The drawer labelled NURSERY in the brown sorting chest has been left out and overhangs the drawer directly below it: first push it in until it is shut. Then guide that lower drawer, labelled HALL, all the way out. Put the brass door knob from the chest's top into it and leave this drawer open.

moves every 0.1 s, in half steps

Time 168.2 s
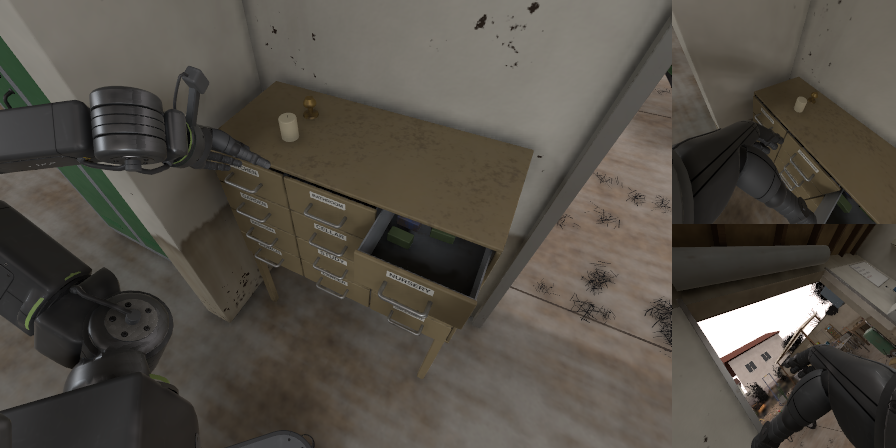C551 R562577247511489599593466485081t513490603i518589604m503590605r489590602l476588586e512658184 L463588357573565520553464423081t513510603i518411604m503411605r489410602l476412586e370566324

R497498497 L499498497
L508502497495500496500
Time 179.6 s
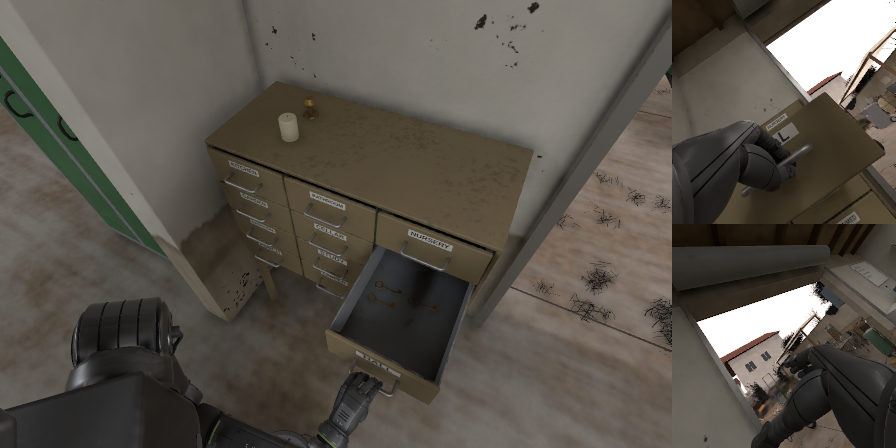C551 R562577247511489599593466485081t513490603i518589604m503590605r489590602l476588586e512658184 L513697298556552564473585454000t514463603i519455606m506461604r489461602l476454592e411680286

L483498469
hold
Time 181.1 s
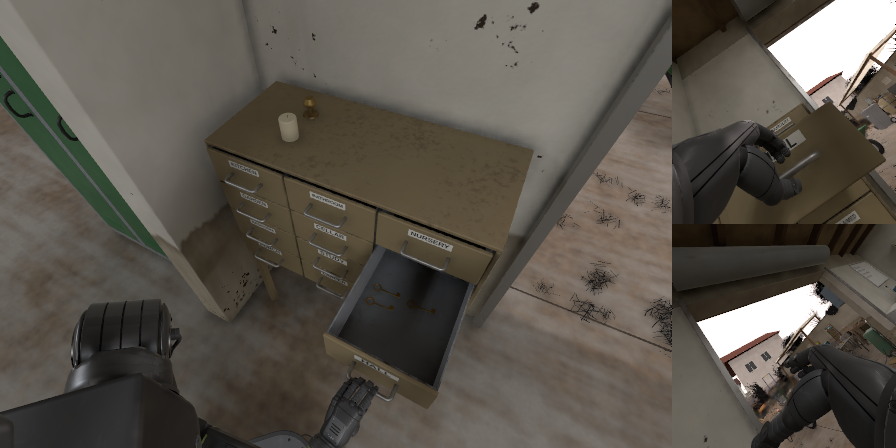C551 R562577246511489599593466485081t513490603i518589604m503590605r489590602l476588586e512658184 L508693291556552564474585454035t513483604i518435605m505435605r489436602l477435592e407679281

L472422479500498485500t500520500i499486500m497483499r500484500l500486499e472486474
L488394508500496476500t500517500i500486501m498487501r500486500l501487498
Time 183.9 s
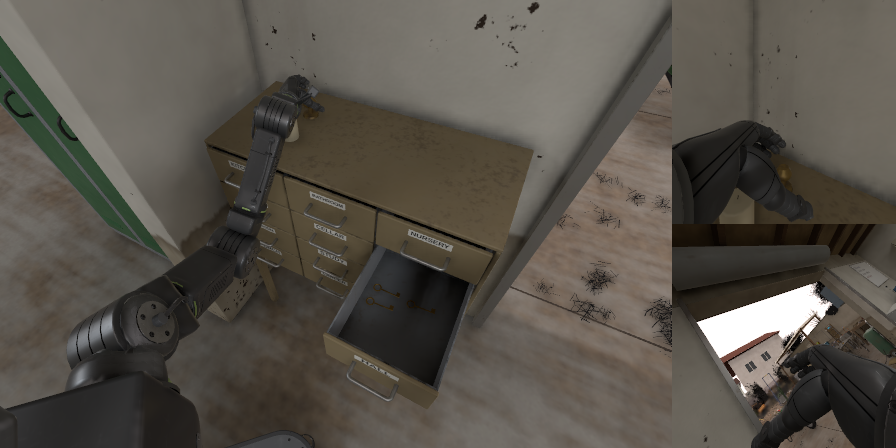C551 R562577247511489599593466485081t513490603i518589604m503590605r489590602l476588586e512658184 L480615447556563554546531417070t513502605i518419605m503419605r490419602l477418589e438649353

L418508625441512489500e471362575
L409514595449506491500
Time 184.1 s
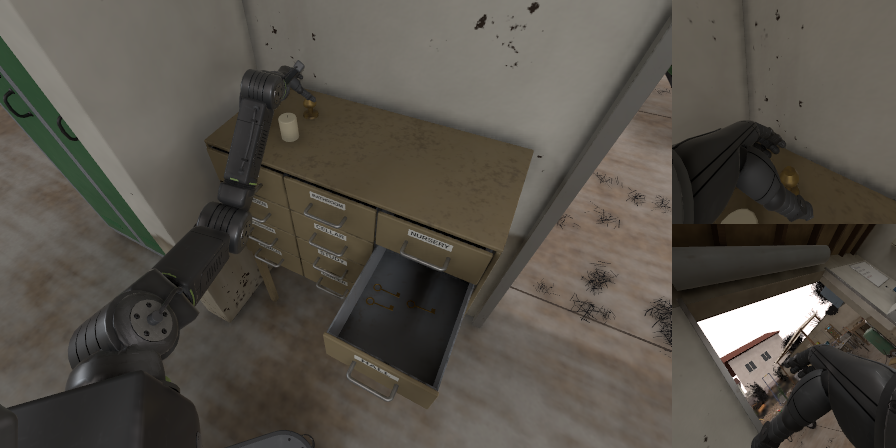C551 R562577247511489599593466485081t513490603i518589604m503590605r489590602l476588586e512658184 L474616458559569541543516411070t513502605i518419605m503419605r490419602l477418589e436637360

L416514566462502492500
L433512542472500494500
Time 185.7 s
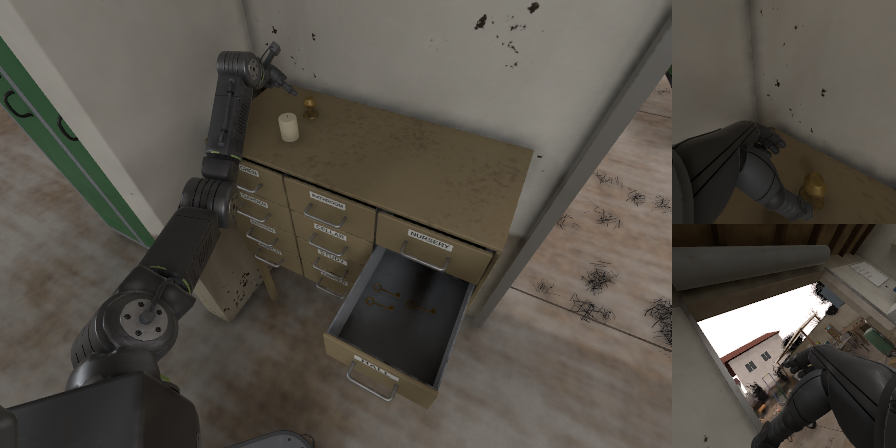C551 R562577247511489599593466485081t513490603i518589604m503590605r489590602l476588586e512658184 L464618465561573530543500410070t513502605i518419605m503419605r490419602l477418589e432624366

L508512501t500496500i500506500m500505500r500506500l500504502
L517526505
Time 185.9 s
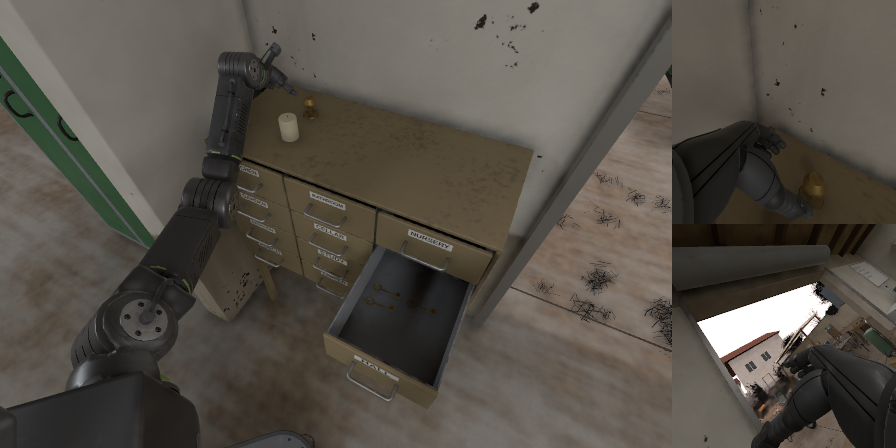C551 R562577247511489599593466485081t513490603i518589604m503590605r489590602l476588586e512658184 L464619465561573530543500410065t513500605i518423605m503422605r490422602l477420590e432624365

L526542510t500496500m500505500l500504502
L532550512i500501500m500500499
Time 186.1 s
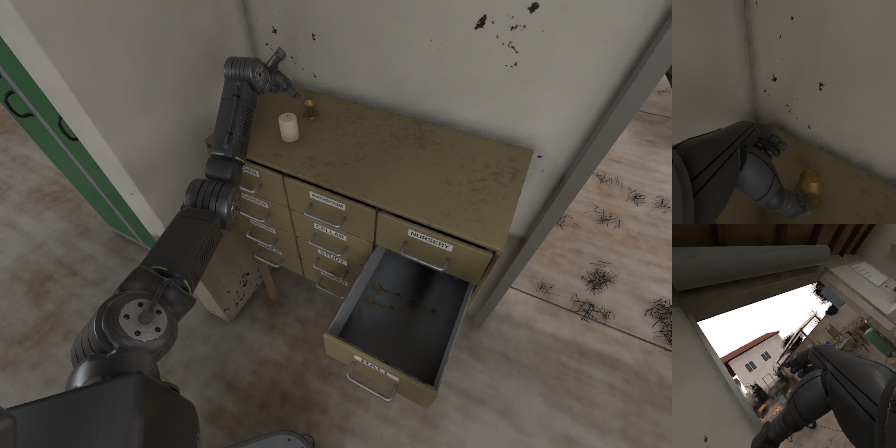C551 R562577247511489599593466485081t513490603i518589604m503590605r489590602l476588586e512658184 L466622466561573530543500410061t513498605i518425605m503424605r490425602l477422591e433624365

L534552513t500496500i500503500m500501499
L532548512t500499500i500501500m500501500
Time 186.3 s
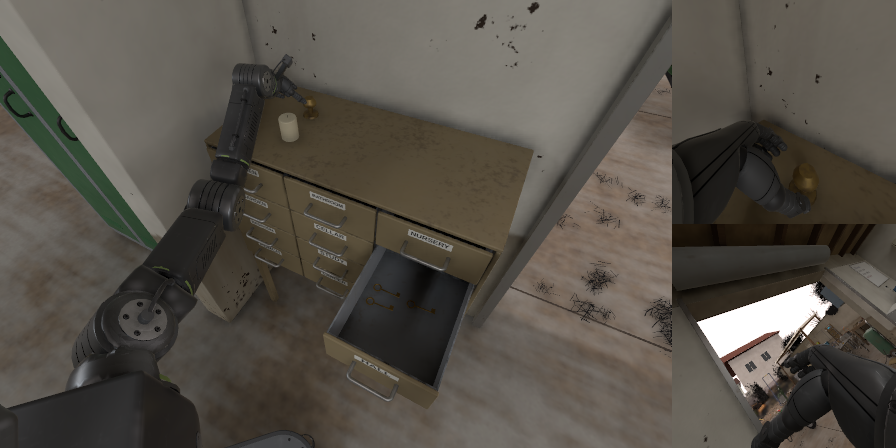C551 R562577247511489599593466485081t513490603i518589604m503590605r489590602l476588586e512658184 L470627467561573530543500410058t513496605i518426605m503425605r490425602l477424591e435625365

L530542511t500498500i500502500
L528538510t500493500i500505500m500503500r500507500l500505501
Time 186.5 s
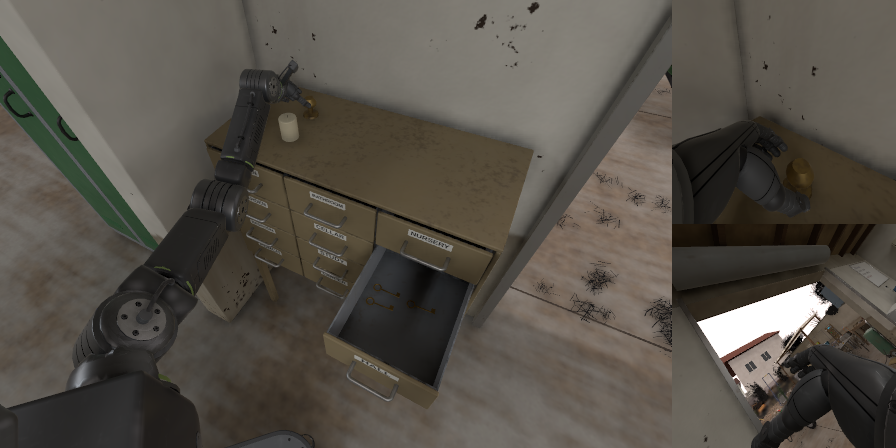C551 R562577247511489599593466485081t513490603i518589604m503590605r489590602l476588586e512658184 L472631468561573529543500410057t513496605i518427605m503425605r490425602l477424591e437625365

L526532510t500496500i500506500m500505500r500505500l500505500
L523528508t500497500i500505500m500505500r500505500l499504500
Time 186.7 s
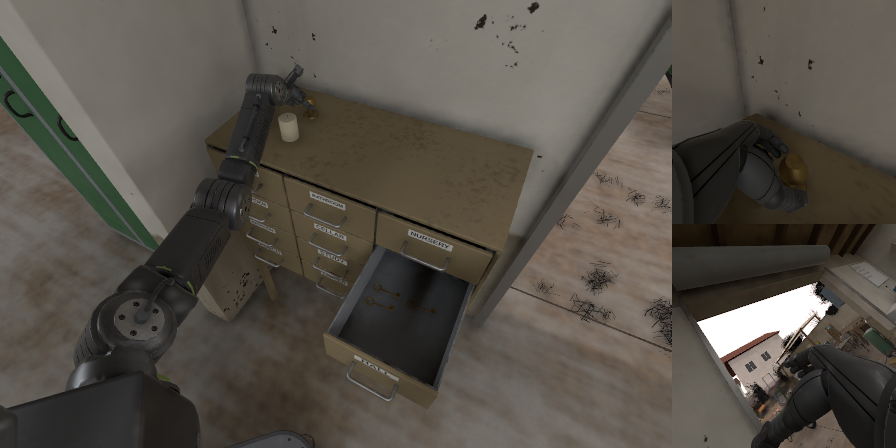C551 R562577247511489599593466485081t513490603i518589604m503590605r489590602l476588586e512658184 L475634470561573529543500410049t513492605i518431605m503429605r490430602l478431593e438624365

Lt500497499i500505500m500505500r500505500l499500499
L506508501t499497500i500505500m500505500r500505500l499498498
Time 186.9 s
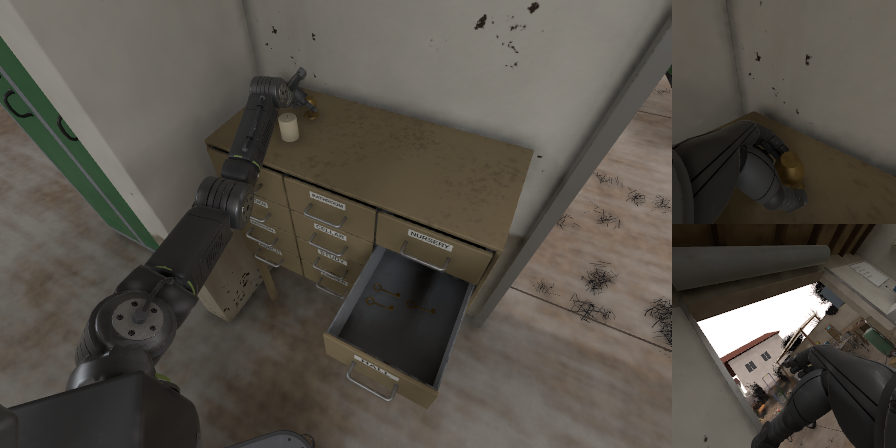C551 R562577247511489599593466485081t513490603i518589604m503590605r489590602l476588586e512658184 L476635470561573530543500410045t513490604i518433605m503432605r490433602l478432593e440623365

Lt499496500i500499500m500505500r500505500l499497498
Lt500495500i500498500m500505500r500505500
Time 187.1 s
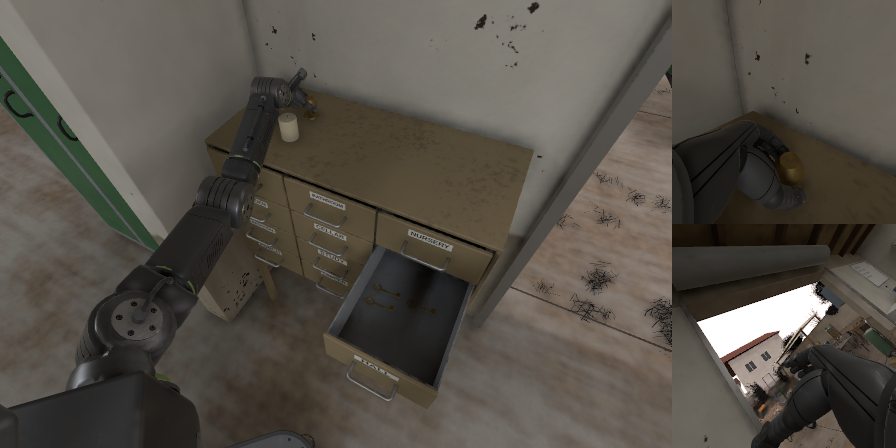C551 R562577247511489599593466485081t513490603i518589604m503590605r489590602l476588586e512658184 L476636470561573530543500410041t512488605i518434605m503435605r490436602l477430592e440623365

Lm500505500r500505500l500502499
Lt500496500m500505500r500505500l500505500
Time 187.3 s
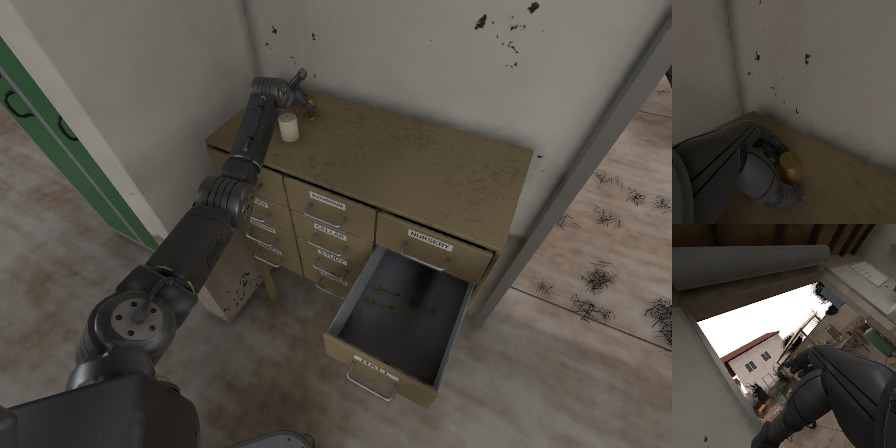C551 R562577247511489599593466485081t513490603i518589604m503590605r489590602l476588586e512658184 L476636470561573530543500410038t513485604i518432605m503438605r490439602l477431592e440623365

Lt500496500m500505500r500505500l500506500
Lt500496500m500499500r500505500l500506500
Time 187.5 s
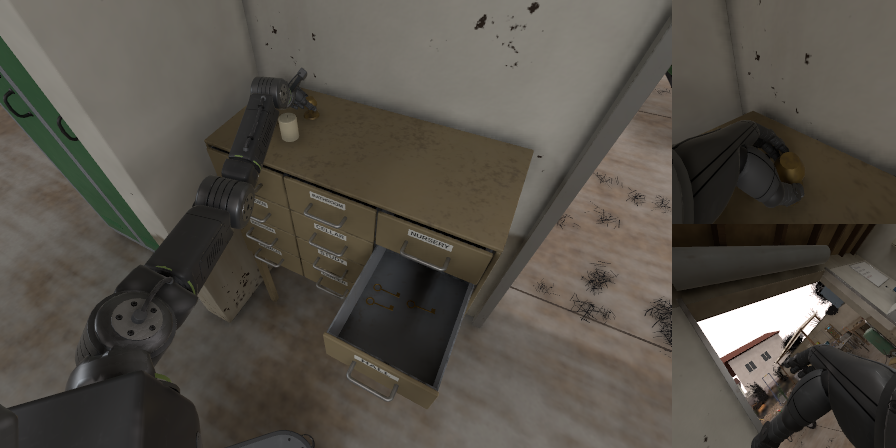C551 R562577247511489599593466485081t513490603i518589604m503590605r489590602l476588586e512658184 L476636470561573530543500410036t513484605i518432605m503439605r490441602l477434592e440623365

Lt500498500i500501500m500500499r500499500l500505500
Lt500494499i500504500m500502499r500498500
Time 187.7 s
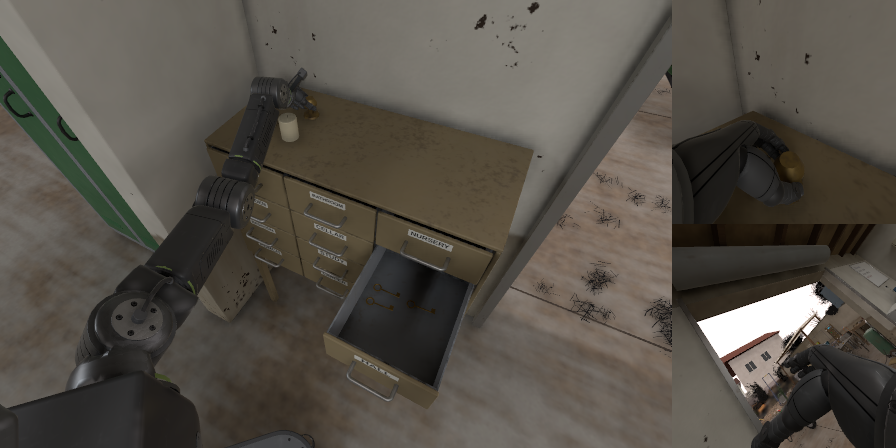C551 R562577247511489599593466485081t513490603i518589604m503590605r489590602l476588586e512658184 L476636470561573530543500410035t513483605i518433605m503438605r490442602l477438592e440623365

hold
Lt500494499i500504500m500505500r500501500l500502500
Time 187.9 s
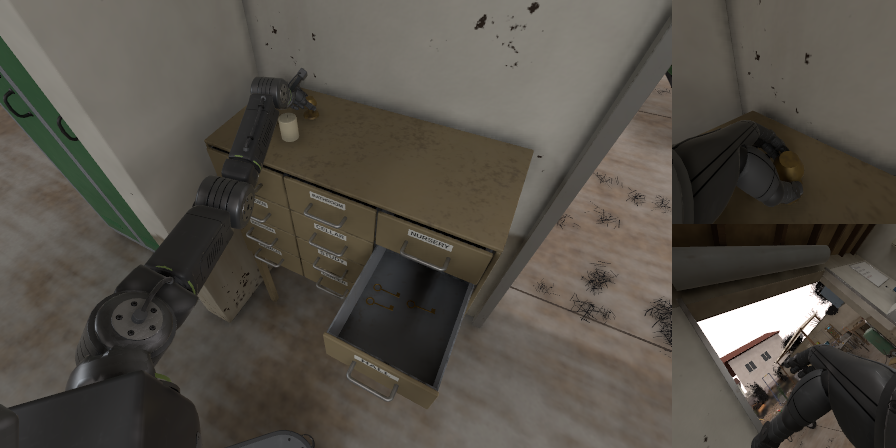C551 R562577247511489599593466485081t513490603i518589604m503590605r489590602l476588586e512658184 L476636470561573530543500410033t513482604i518435605m503438605r490441602l477439592e440623365

L498486495t500493499i500504500
L498470495t501492499i500505500m500505499
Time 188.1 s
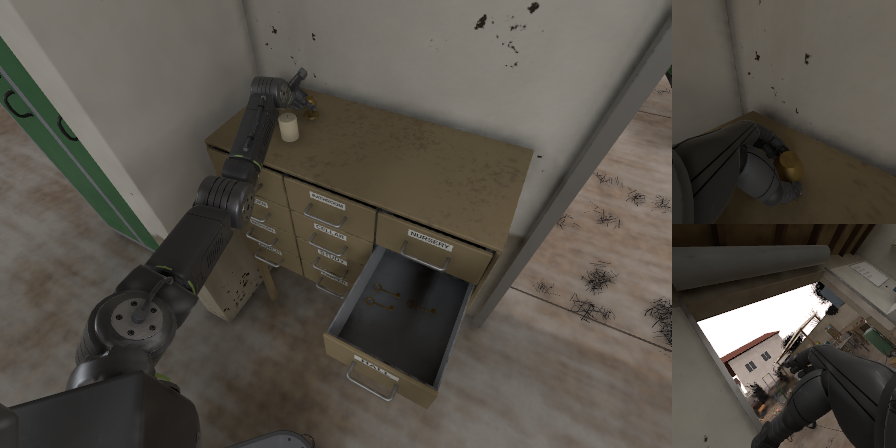C551 R562577247511489599593466485081t513490603i518589604m503590605r489590602l476588586e512658183 L476636470561573530543500410032t512482604i518435605m503439606r490442602l477440592e440623365

L503446488t501491498i500505499m500506498r500502500l500502500
L514424473501502498500i500506499
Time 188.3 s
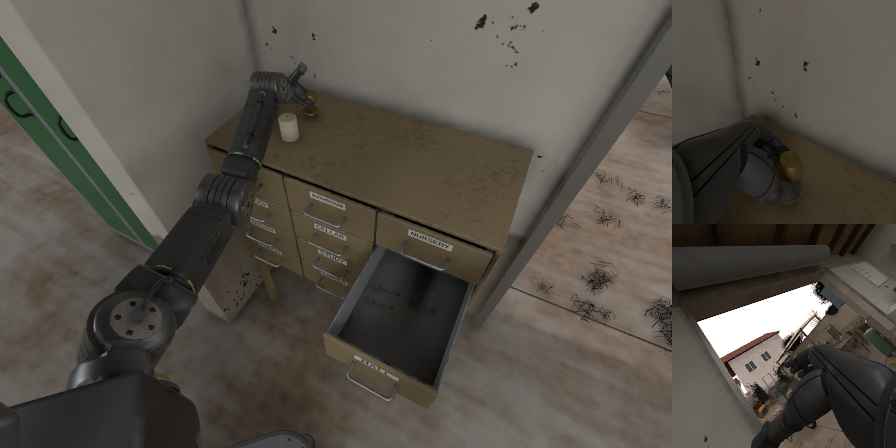C551 R562577247511489599593466485081t513490603i518589604m503590605r489590602l476588586e512658183 L477631470561573530543500410031t512482604i518436605m503440605r490443602l477441592e440621365

L530418452503508493500t501490498
L546428426505518483500t501489498i499506499m501505499
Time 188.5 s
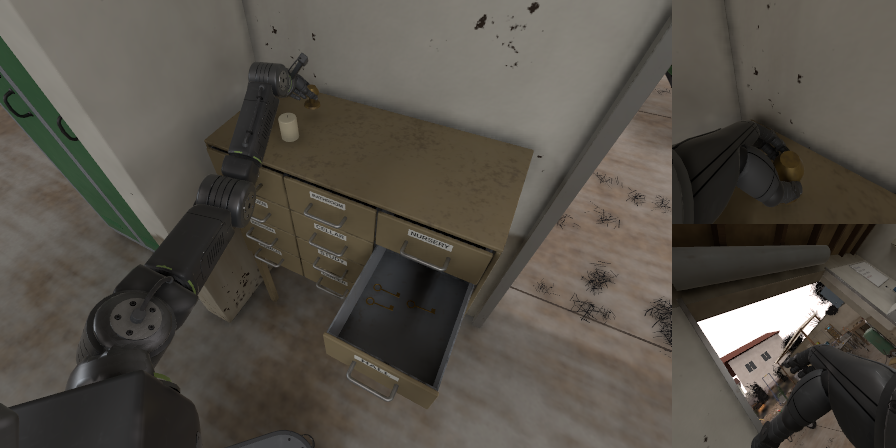C551 R562577247511489599593466485081t513490603i518589604m503590605r489590602l476588586e512658183 L479624466563572529541500409030t512481604i518436605m503441605r490444602l477442592e441622365

L558446403508526477500t501487497i499507499
L565464389508532477500
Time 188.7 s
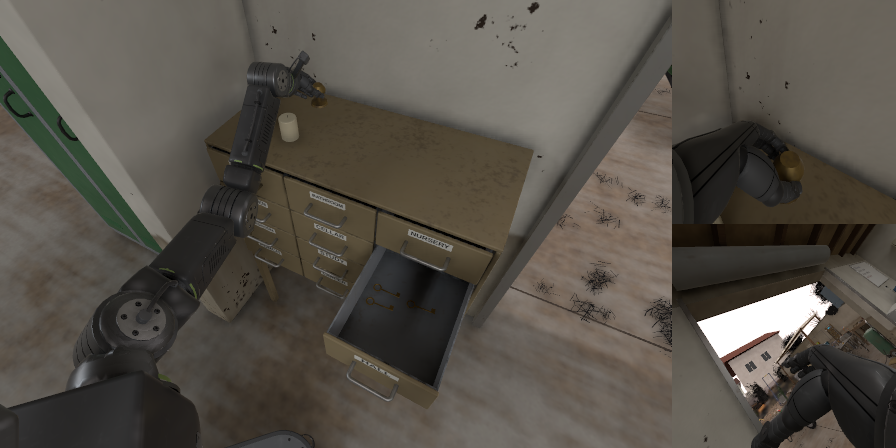C551 R562577247511489599593466485081t513490603i518589604m503590605r489590602l476588586e512658183 L483621460568568527537500407030t512481604i518436605m503441605r490444602l477442592e441628363

L567476379505534478500t502487497
L567484374504534480500e498576466
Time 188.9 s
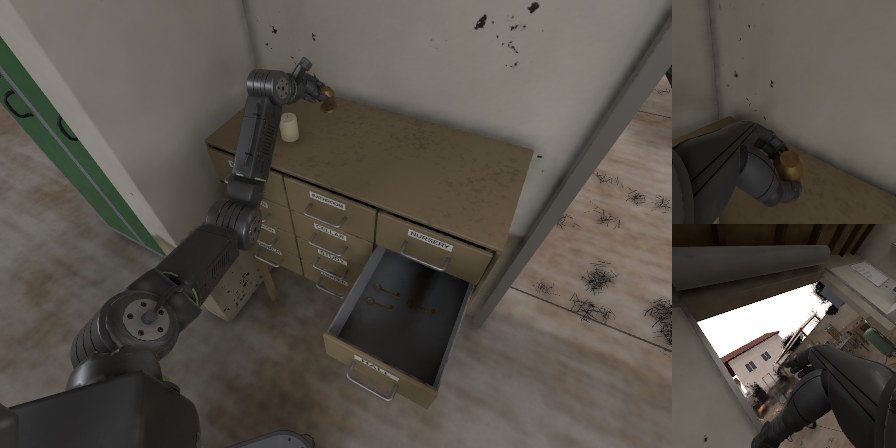C551 R562577247511489599593466485081t513490603i518589604m503590605r489590602l476588586e512658183 L491618448576562520526500403030t512481604i518436605m503441605r490444602l477442592e442635361

L566490372503534484500m500506498e473564473
L566494372502534486500e450550480
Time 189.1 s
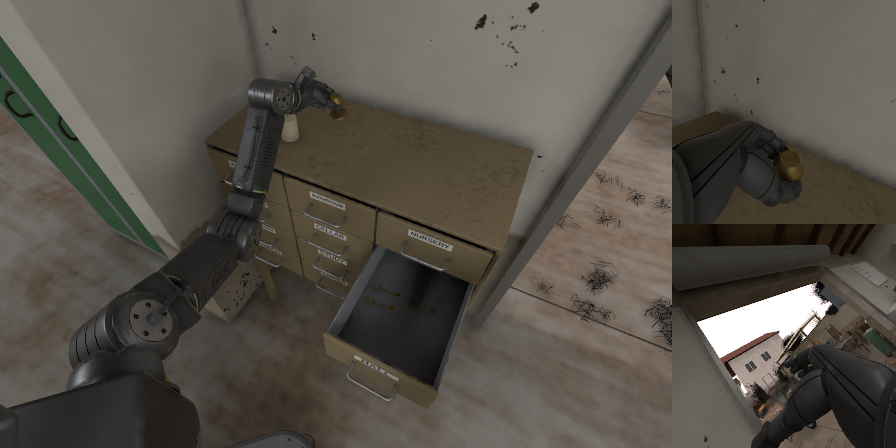C551 R562577247511489599593466485081t513490603i518589604m503590605r489590602l476588586e512658184 L496617438580558514517500402030t513481604i518436605m503441605r490444602l477442592e440641358

L565498369500534489500e438536488
L565502369498534490500e431522493
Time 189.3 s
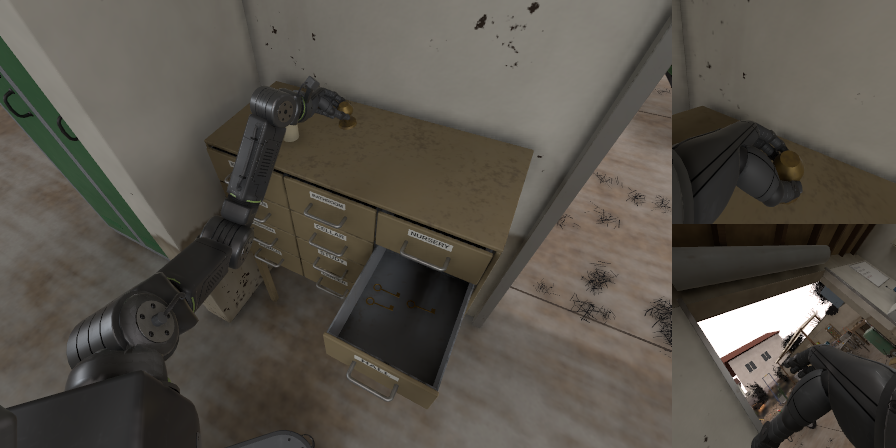C551 R562577247511489599593466486081t513490603i518589604m503590605r489590602l476588586e512658184 L502617428583556507509500400030t513481604i518436605m503441605r490444602l477442592e436644357

L566504367499534493500e428508499
L566506367498534495500e428494505
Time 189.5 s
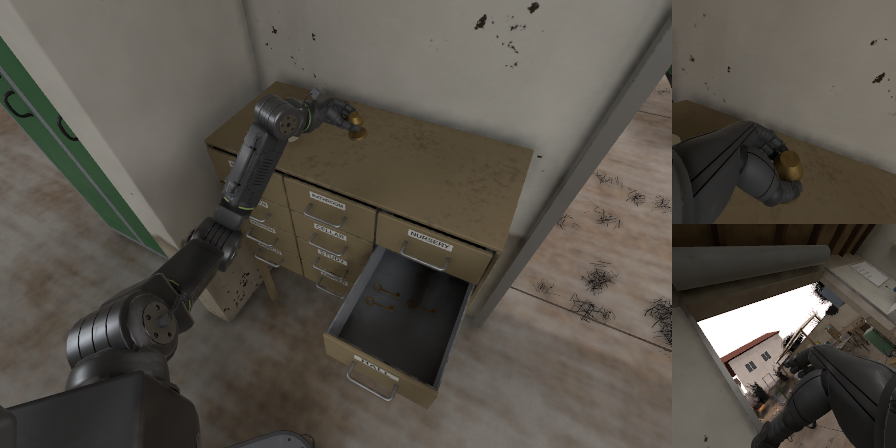C551 R562577247511489599593466486081t513490603i518589604m503590605r489590602l476588586e512658184 L507617417584554500500500400030t513481604i518436605m503441605r490444602l477442592e430646356

L564508366497532497500e431480508
L562512366496532498500e446478509
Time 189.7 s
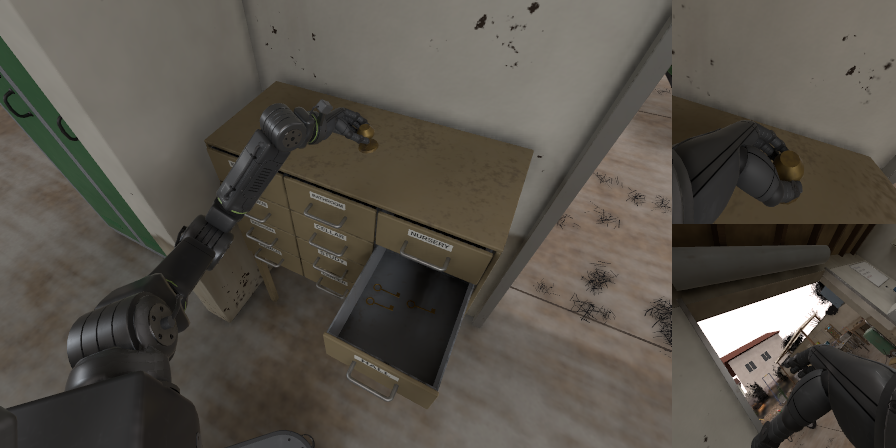C551 R562577247511489599593466485081t513490603i518589604m503590605r489590602l476588586e512658184 L511618409584554494493500400030t513481604i518436605m503441605r490444602l477442592e424645357

L560514365496530498500e470488504
L558518364498530499500
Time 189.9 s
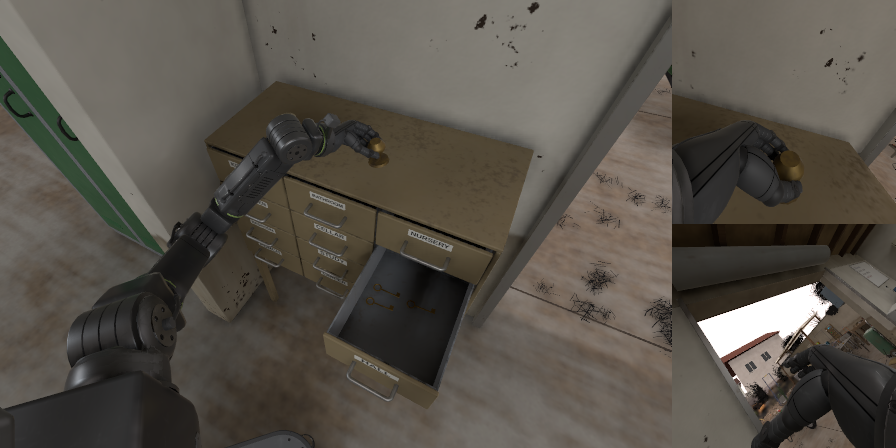C551 R562577247511489599593466485081t513490603i518589604m503590605r489590602l476588586e512658184 L517619395583553486483499401030t513481604i518436605m503441605r490444602l477442592e421643357

L556520365499528502500
L554522364498528504500e514506498
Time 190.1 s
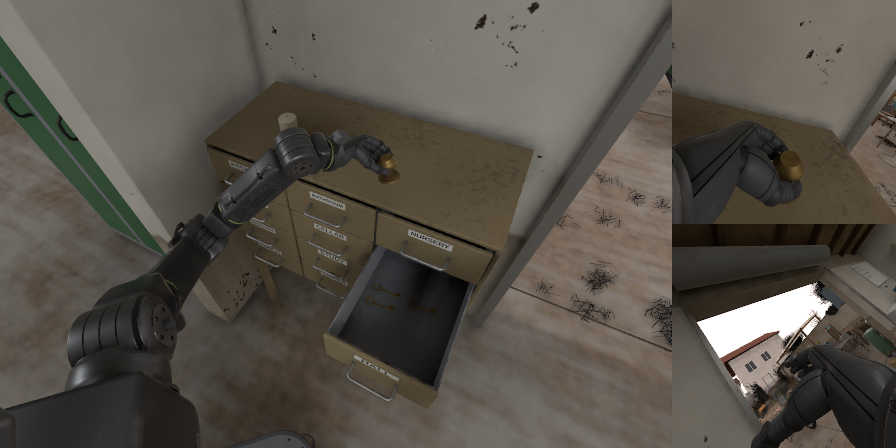C551 R562577247511489599593466485081t513490603i518589604m503590605r489590602l476588586e512658184 L522621384582554479476499403030t513481604i518436605m503441605r490444602l477442592e421644357

L553524366498528504500e508488508
L550530367500528504500e509486509
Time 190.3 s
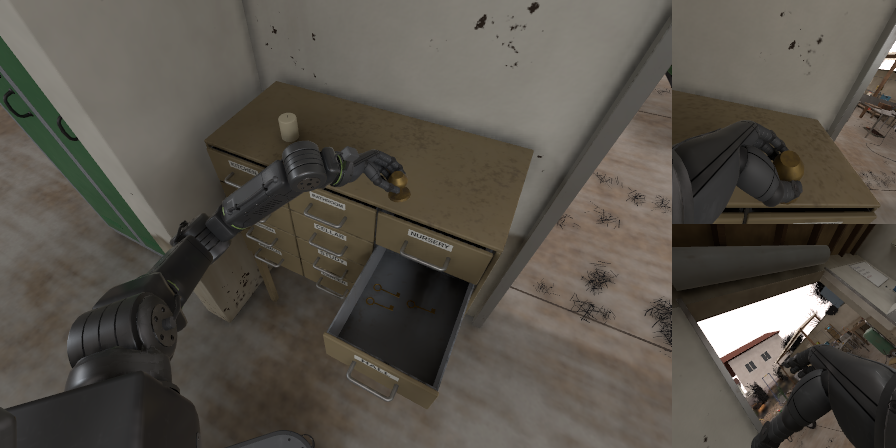C551 R562577247511489599593466485081t513490603i518589604m503590605r489590602l476588586e512658184 L526623373579555473469498405030t513481604i518436605m503441605r490444602l477442592e422644357

L548538368502526505500e517494505
L545544369501526507500
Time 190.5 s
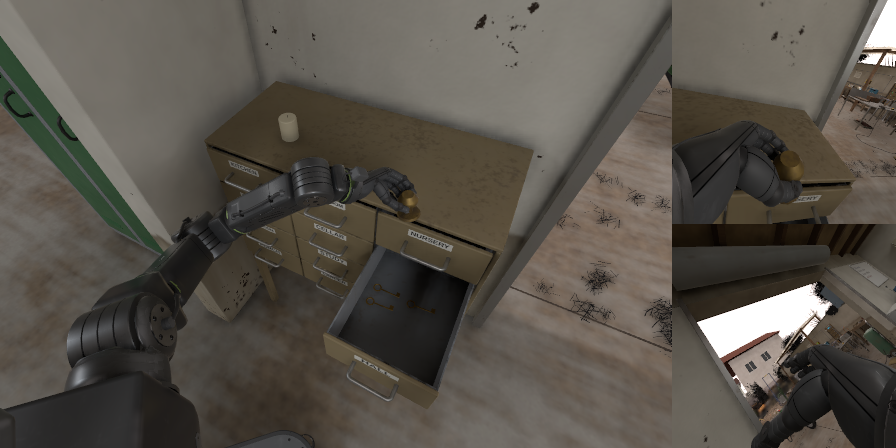C551 R562577247511489599593466485081t513490603i518589604m503590605r489590602l476588586e512658184 L529626365577556469464499407030t513481604i518436605m503441605r490444602l477442592e423643358

L543554370501524507500
L538562375501524507500
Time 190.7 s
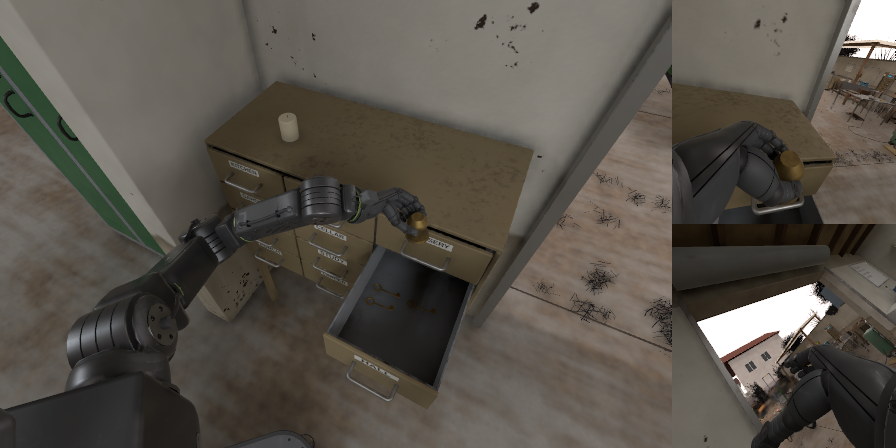C551 R562577247511489599593466485081t513490603i518589604m503590605r489590602l476588586e512658184 L534631352573558464456498410030t513481604i518436605m503441605r490444602l477442592e426644357

L536572380503524508500t500487498i499508499m501505499
L530584389503524508500
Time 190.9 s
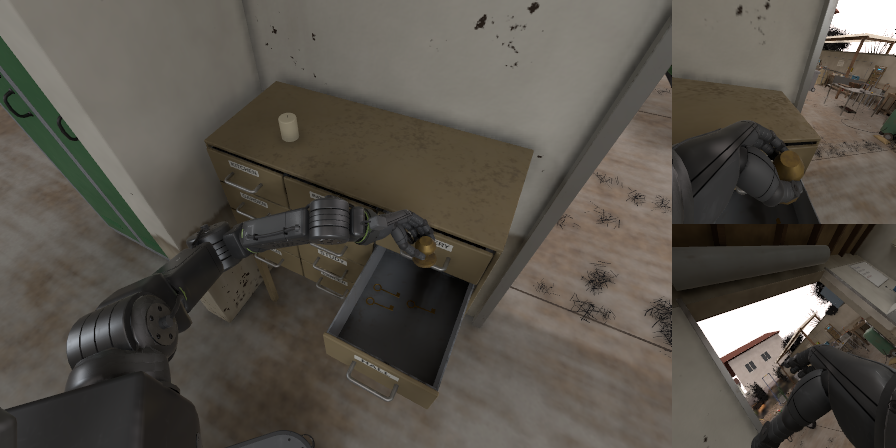C551 R562577247511489599593466485081t513490603i518589604m503590605r489590602l476588586e512658184 L537638342569560459451498413030t512481604i517436605m503441605r490444602l477442592e429648355

L524592401504522506500
L517596418504520506500
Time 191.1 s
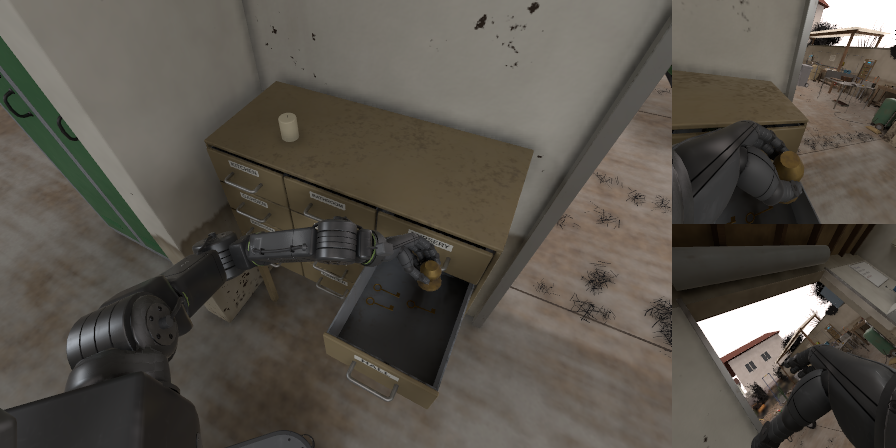C551 R562577247511489599593466485081t513490603i518589604m503590605r489590602l476588586e512658184 L539645334565562456445498416030t512481605i517436605m503441606r490444602l477442592e431652352

L510586439504516506500
L503572458502512505500
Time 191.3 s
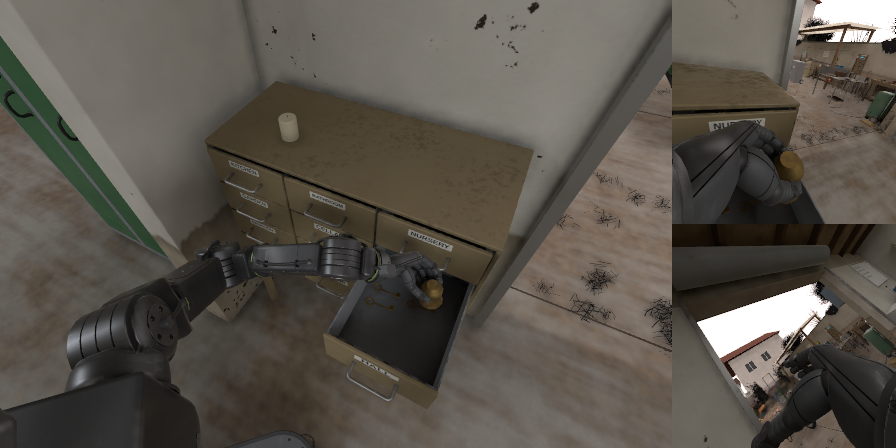C551 R562577247511489599593466485081t513490603i518589604m503590605r489590602l476588586e512658184 L539651330563563454442498418030t512481605i517436605m503441606r490444602l477442592e431655349

L501548474
L499526487
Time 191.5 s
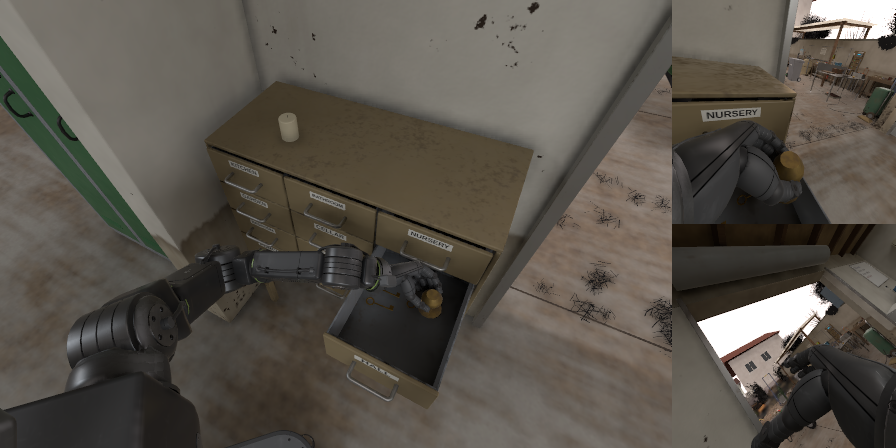C551 R562577247511489599593466485081t513490603i518589604m503590605r489590602l476588586e512658184 L540657328560564453440497420030t512481605i517436605m503441606r490444602l477442592e431657348

hold
hold
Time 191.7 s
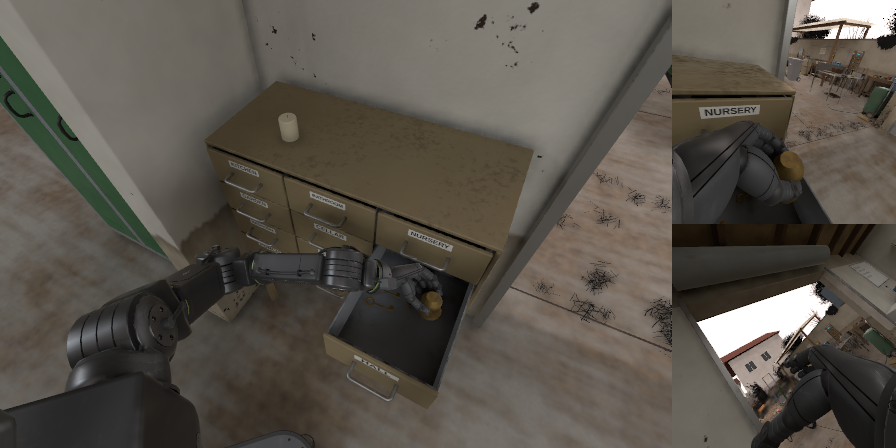C551 R562577247511489599593466485081t513490603i518589604m503590605r489590602l476588586e512658184 L540658327560564453440497420030t512481605i517436605m503441606r490444602l477442592e430657347

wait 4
L496498498t502487497
hold
hold
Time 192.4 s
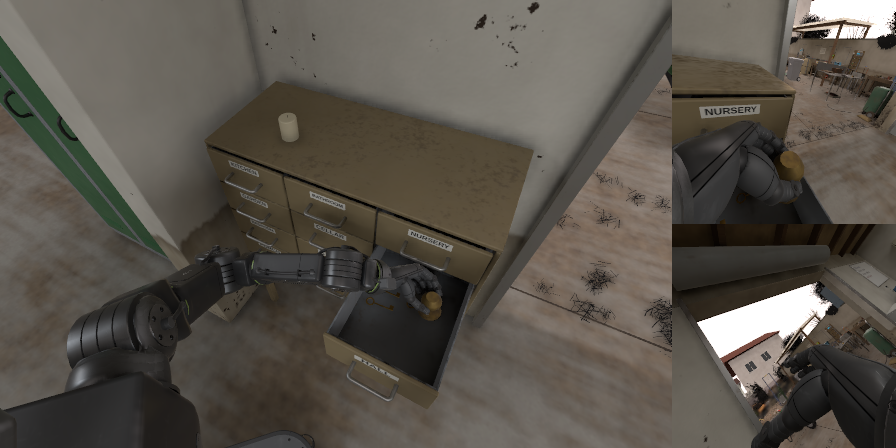C551 R562577247511489599593466485081t513490603i518589604m503590605r489590602l476588586e512658184 L540658327560564453440497420030t512481605i517436605m503441606r490444602l477442592e430657347

L498498499
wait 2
L500520500502498505500e504500502
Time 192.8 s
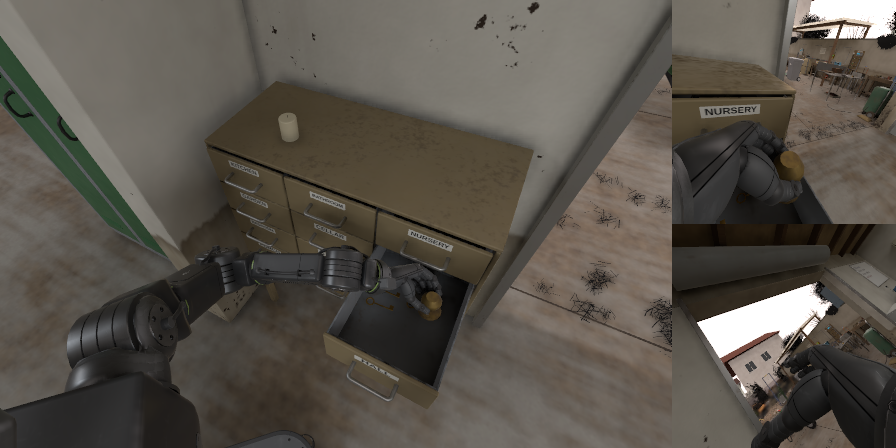C551 R562577247511489599593466485081t513490603i518589604m503590605r489590602l476588586e512658184 L540658327560564453440497420030t512481605i517436605m503441606r490444602l477442592e430657347

L502544501506496511500
L504576502509492519500
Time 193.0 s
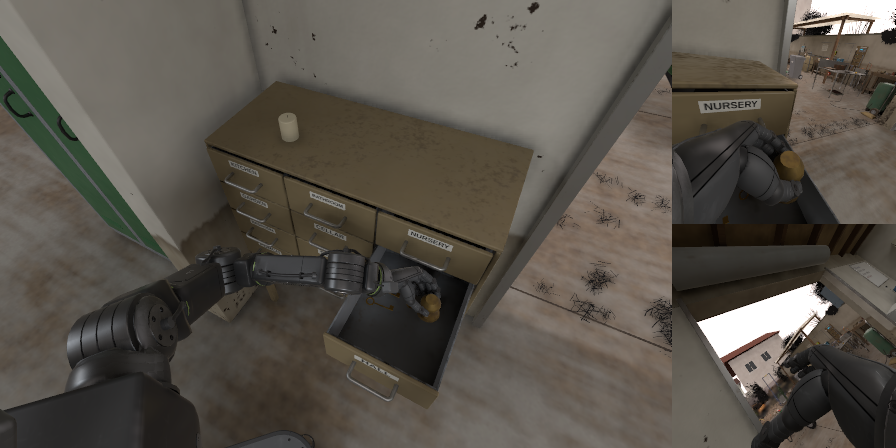C551 R562577247511489599593466485081t513490603i518589604m503590605r489590602l476588586e512658184 L540661328559566454441496419030t512481605i517436605m503441606r490444602l477442592e431658347

L505598502511488525500
L507610503512488527500
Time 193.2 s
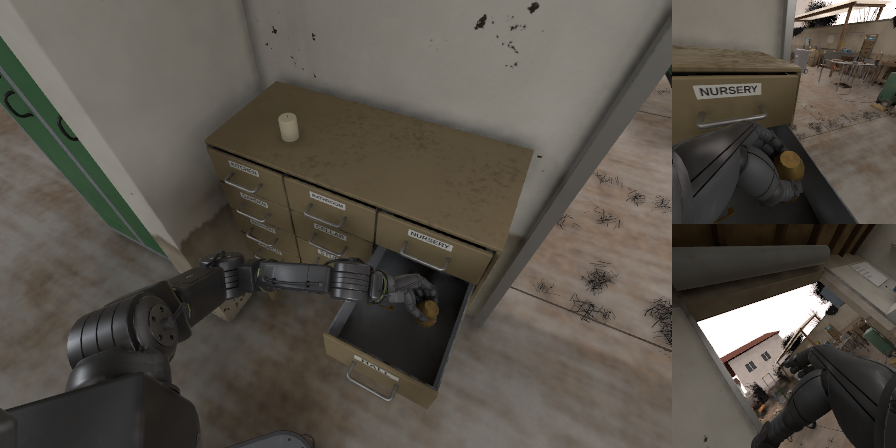C551 R562577247511489599593466485081t513490603i518589604m503590605r489590602l476588586e512658184 L540671328555573459445495417030t512481605i517436605m503441606r490444602l477442592e432659346

L505610502512488527500
L504600500509492519500
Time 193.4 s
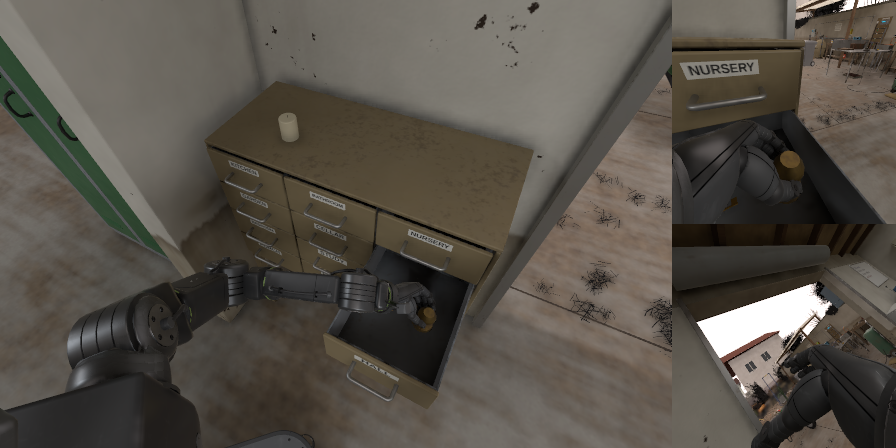C551 R562577247511489599593466485081t513490603i518589604m503590605r489590602l476588586e512658184 L541678329552577462447494416030t512481605i517436605m503441606r490444602l477442592e434662343

L503590499e506518476
L501578498
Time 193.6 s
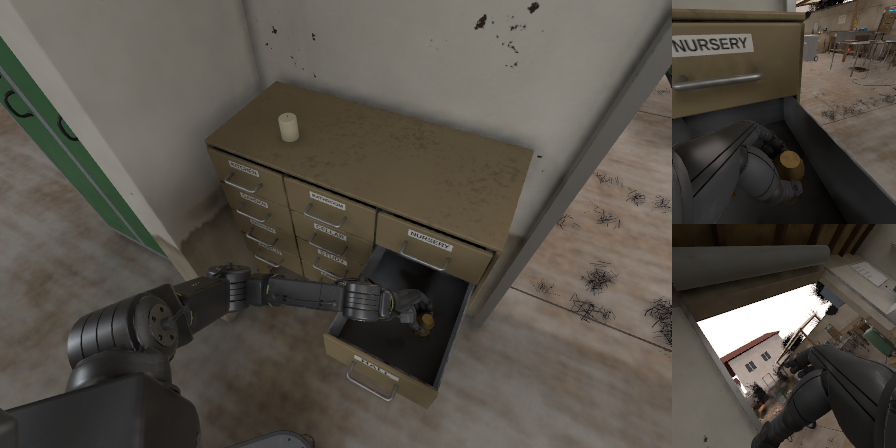C551 R562577247511489599593466485081t513490603i518589604m503590605r489590602l476588586e512658184 L542688329549580464449493415030t512481605i517436605m503441606r490444602l477442592e434664341

L501566498
L499554497
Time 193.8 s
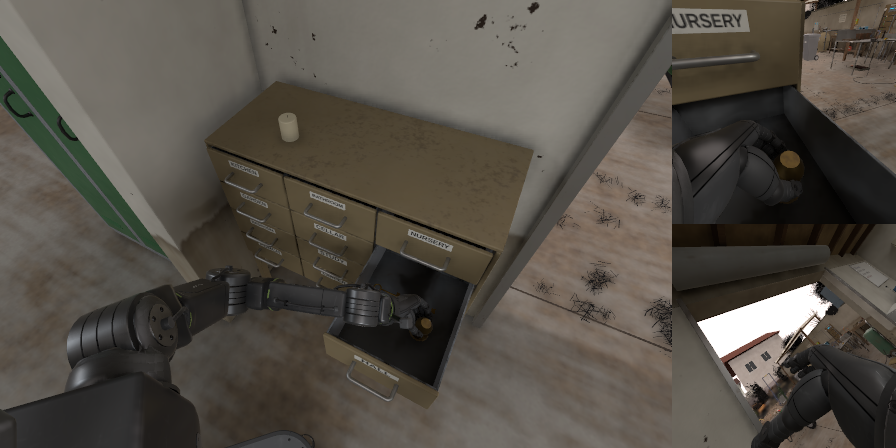C551 R562577247511489599593466485081t513490603i518589604m503590605r489590602l476588586e512658184 L542694329549580464449493415030t512481605i517436605m503441606r490444602l477442592e434665339

L496542498
L490532502
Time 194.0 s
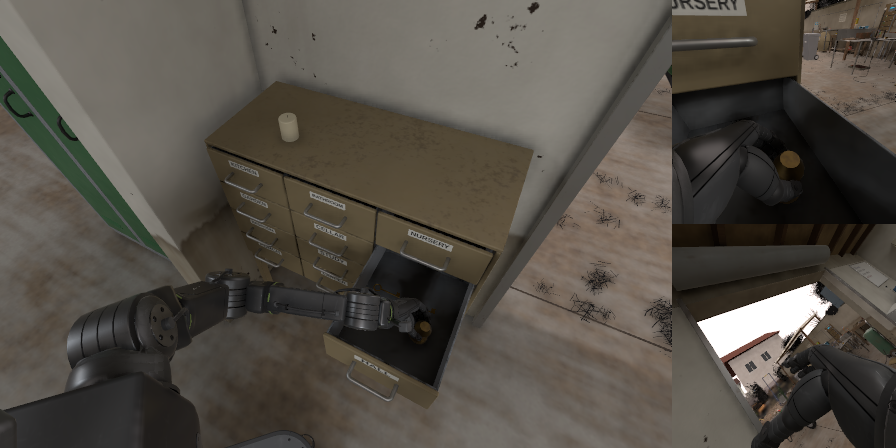C551 R562577247511489599593466485081t513490603i518589604m503590605r489590602l476588586e512658184 L542697328549580464449493415030t512481605i517436605m503441606r490444602l477442592e433666338

L487522505t501490498i500506499m501504499
L488512503t500497500i500502500m500501500
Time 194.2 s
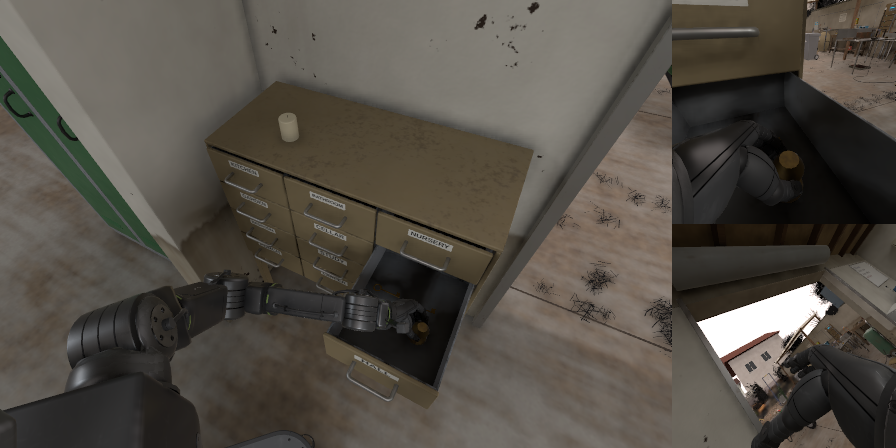C551 R562577247511489599593466485081t513490603i518589604m503590605r489590602l476588586e512658184 L541699329549580464449493414030t512481605i517436605m503441606r490444602l477442592e432666338

Lt500501500i500499500m500499500r500499500l500499500
Lt500501500i500498500m500499500r500498500l500498500
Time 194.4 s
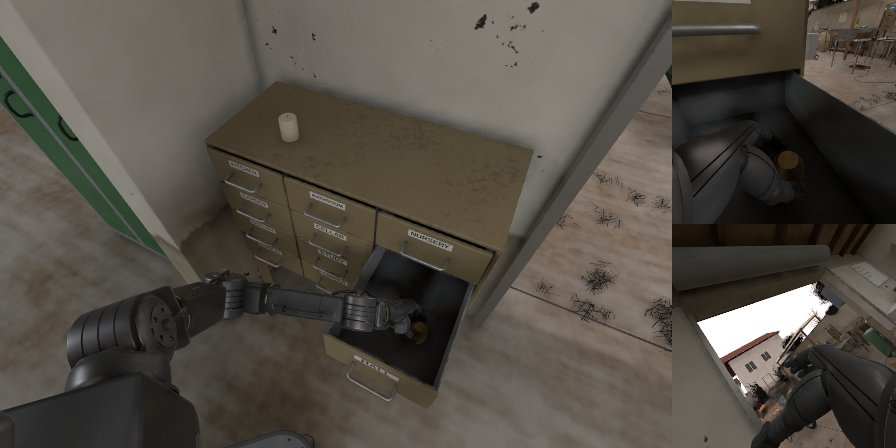C551 R562577247511489599593466485081t513490603i518589604m503590605r489590602l476588586e512658184 L540699329549580464449493414032t512482605i517435605m503440606r490444602l477442592e431666338

Lt500502500i500498500m500498500r500497500l500497500
Lt500502500i500497500m500497500r500497500l500497500
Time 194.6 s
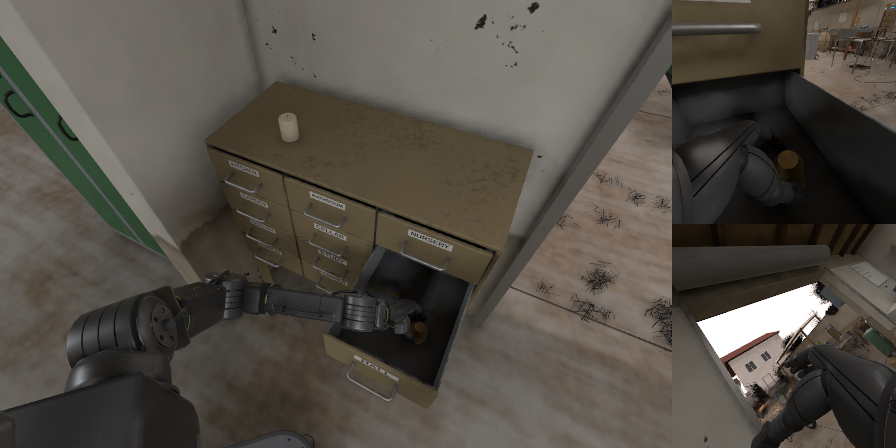C551 R562577247511489599593466485081t513490603i518589604m503590605r489590602l476588586e512658184 L540700329549580464449493414034t512483605i517434605m503439606r490442602l477440592e431666338

Lt500507500i500495500m500493500r500493500l500493500
Lt500511500i500490500m500489500r500486500l500486500
